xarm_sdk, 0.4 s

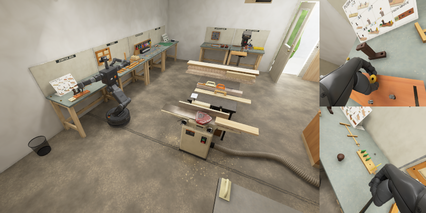R 336 -430 1068, 0 0 -100, 88 47 0, 0, tips 21 44 80, 17 48 125, 6 44 75, -10 40 67, -22 38 60. L 386 392 911, 0 0 -100, -86 -51 0, 22, tips 15 -28 125, 24 -63 126, 7 -67 126, -10 -40 66, -21 -39 60. Base. Camera -1996 1817 2289, 37 -71 -59, -89 -45 -1
right.set_servo_cartesian([336.4, -430.4, 1068.1, 180.0, -0.2, 118.3])
right.set_gripper_position(0)
right.move_thumb(21.3, 44.4, 80.0)
right.move_index(17.1, 48.4, 124.7)
right.move_middle(6.2, 43.8, 74.6)
right.move_ring(-9.8, 40.4, 66.6)
right.move_little(-22.2, 38.3, 60.1)
left.set_servo_cartesian([385.8, 392.1, 910.8, -179.9, -0.4, -59.3])
left.set_gripper_position(198)
left.move_thumb(15.0, -28.0, 124.7)
left.move_index(23.9, -63.5, 125.7)
left.move_middle(6.7, -67.1, 126.0)
left.move_ring(-9.6, -40.0, 65.8)
left.move_little(-21.3, -39.2, 59.9)
base.move(0.0, 0.0, 0.0)

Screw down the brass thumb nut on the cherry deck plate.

right.set_servo_cartesian([336.7, -430.6, 1067.0, 180.0, -0.2, 118.3])
right.move_thumb(21.4, 44.4, 80.4)
right.move_index(17.6, 48.5, 124.6)
right.move_middle(6.3, 43.7, 75.0)
right.move_ring(-9.7, 40.3, 66.9)
right.move_little(-22.2, 38.3, 60.0)
left.set_servo_cartesian([386.0, 392.5, 909.4, -179.9, 0.2, -55.9])
left.set_gripper_position(29)
left.move_thumb(16.0, -44.1, 120.4)
left.move_index(23.0, -56.9, 123.9)
left.move_middle(5.7, -59.8, 122.8)
left.move_ring(-9.6, -40.0, 62.8)
left.move_little(-20.3, -39.3, 56.7)
